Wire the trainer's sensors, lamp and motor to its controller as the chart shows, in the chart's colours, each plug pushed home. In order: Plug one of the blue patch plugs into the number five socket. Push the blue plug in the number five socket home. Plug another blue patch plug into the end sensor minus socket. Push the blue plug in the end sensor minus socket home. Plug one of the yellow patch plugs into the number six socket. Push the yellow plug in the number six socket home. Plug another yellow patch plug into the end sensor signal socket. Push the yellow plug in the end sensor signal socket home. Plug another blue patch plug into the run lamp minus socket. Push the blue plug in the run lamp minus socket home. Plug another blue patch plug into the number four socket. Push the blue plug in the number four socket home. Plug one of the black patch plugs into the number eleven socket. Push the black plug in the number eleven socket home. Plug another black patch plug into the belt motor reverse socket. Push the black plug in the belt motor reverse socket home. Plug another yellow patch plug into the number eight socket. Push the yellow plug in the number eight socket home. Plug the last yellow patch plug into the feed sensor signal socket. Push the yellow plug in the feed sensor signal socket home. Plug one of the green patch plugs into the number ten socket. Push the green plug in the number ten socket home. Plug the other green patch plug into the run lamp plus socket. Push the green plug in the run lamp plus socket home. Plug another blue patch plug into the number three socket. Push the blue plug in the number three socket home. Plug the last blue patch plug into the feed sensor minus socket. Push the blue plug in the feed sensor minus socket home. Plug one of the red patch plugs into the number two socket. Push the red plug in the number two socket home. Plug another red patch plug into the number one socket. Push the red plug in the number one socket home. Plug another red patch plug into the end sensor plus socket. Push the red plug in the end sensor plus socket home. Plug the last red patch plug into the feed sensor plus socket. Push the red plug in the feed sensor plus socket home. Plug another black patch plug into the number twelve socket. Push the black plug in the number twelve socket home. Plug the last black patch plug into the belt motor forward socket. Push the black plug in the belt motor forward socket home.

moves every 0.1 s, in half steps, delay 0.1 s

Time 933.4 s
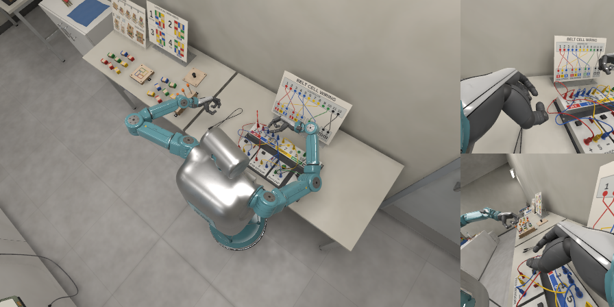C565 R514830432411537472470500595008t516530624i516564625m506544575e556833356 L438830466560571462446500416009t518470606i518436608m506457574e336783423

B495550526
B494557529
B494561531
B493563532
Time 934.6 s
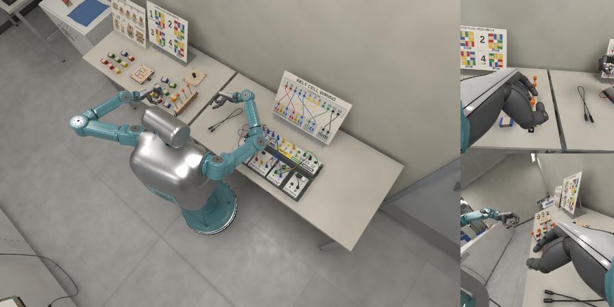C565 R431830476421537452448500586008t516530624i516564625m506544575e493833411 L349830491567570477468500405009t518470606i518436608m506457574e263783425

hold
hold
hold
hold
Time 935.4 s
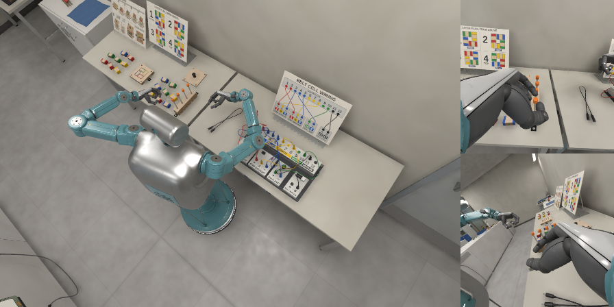C565 R431831476421537452448500585008t516530624i516564625m506544575e493833410 L349830491567571477468500405009t518470606i518436608m506457574e263783425

R497568506499494492500
R499584508497492488500
R501598506499494490500
R503604504
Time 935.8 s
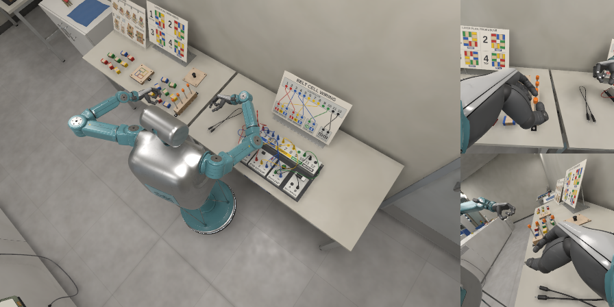C565 R431844477424541449445503584008t516530624i516564625m506544575e490835411 L349830491567571477468500405009t518470606i518436608m506457574e263783425

R506608501502502502500
R504608498501506508500
R500598496501506510500
R497584496501506506500
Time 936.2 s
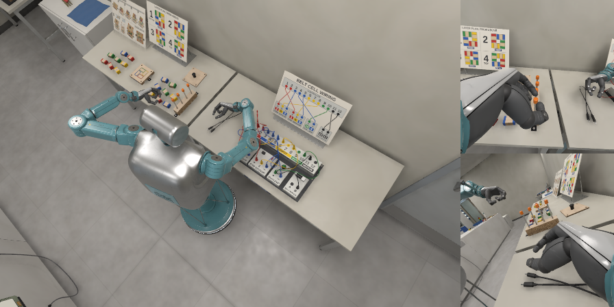C565 R432869477423539450446502584008t516530624i516564625m506544575e481844411 L349830491567571477468500405009t518470606i518436608m506457574e263783425

R495564495502504504500
R493548495
R494526497
hold
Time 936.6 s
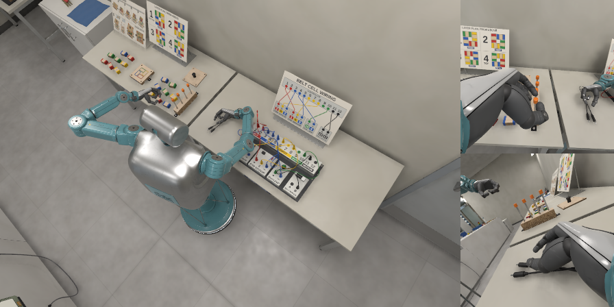C565 R430881476421537452448499585008t516530624i516564625m506544575e477846411 L349830491567571477468500405009t518470606i518436608m506457574e263783425

hold
R502500500
hold
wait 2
R468506484t500496500i500503500e507516475
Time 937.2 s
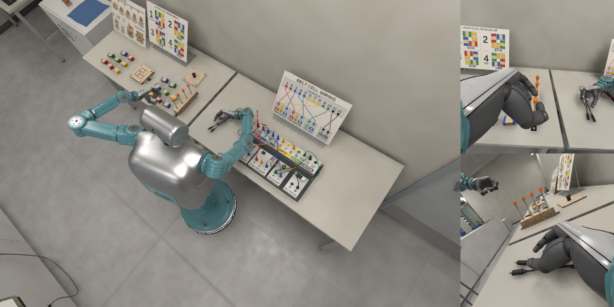C565 R430882476421537452448500585008t516530624i516564625m506544575e477846411 L349830491567571477468500405009t518470606i518436608m506457574e263783425

R434512466498502500500
R419514456
R426514461500502500500
R452520476
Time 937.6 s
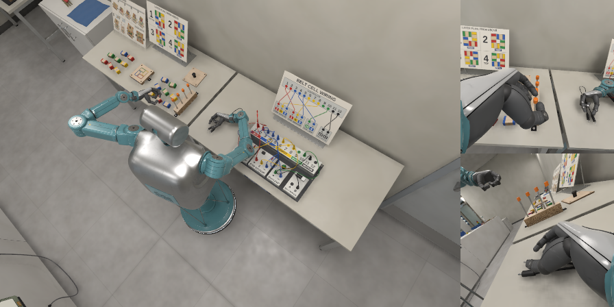C565 R420883470420537452449500586013t515527624i516566625m506544575e478852404 L349830491567571477468500405009t518470606i518436608m506457574e263783425

R481522492
R493526493
R502500500500500500500
hold
